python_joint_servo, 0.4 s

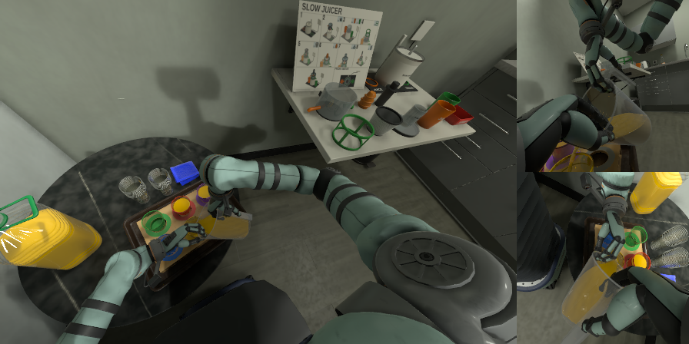R joints 57 40 -50 113 103 -125 57, 406 -123 635, -39 -48 -78, 37 69 -62, 49, tips 12 10 105, 17 71 106, 3 71 106. L joints 24 21 -33 85 121 -50 -45, 400 -26 552, -27 -75 -60, -61 62 -49, 0, tips 13 -34 104, 17 -44 105, 4 -45 104. Torso joints 94. Base. Head -29 39. Camera 245 -41 1171, 42 -37 -83, -45 -88 17
right.servo_j([0.989, 0.693, -0.866, 1.972, 1.790, -2.188, 1.003])
right.gripper.move(0.049)
right.move_thumb(0.012, 0.010, 0.105)
right.move_index(0.017, 0.071, 0.106)
right.move_middle(0.003, 0.071, 0.106)
left.servo_j([0.423, 0.373, -0.581, 1.485, 2.104, -0.879, -0.786])
left.gripper.move(0.000)
left.move_thumb(0.013, -0.034, 0.104)
left.move_index(0.017, -0.044, 0.105)
left.move_middle(0.004, -0.045, 0.104)
torso.move(0.094)
base.move(0.000, 0.000, 0.000)
head.move(-0.498, 0.680)

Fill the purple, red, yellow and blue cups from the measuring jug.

right.servo_j([0.985, 0.693, -0.859, 1.977, 1.782, -2.182, 1.002])
right.gripper.move(0.034)
right.move_thumb(0.017, 0.041, 0.097)
right.move_index(0.017, 0.061, 0.106)
right.move_middle(0.004, 0.059, 0.103)
left.servo_j([0.424, 0.371, -0.583, 1.484, 2.103, -0.879, -0.786])
left.move_thumb(0.016, -0.061, 0.089)
left.move_index(0.016, -0.027, 0.096)
left.move_middle(0.004, -0.038, 0.101)
head.move(-0.495, 0.681)
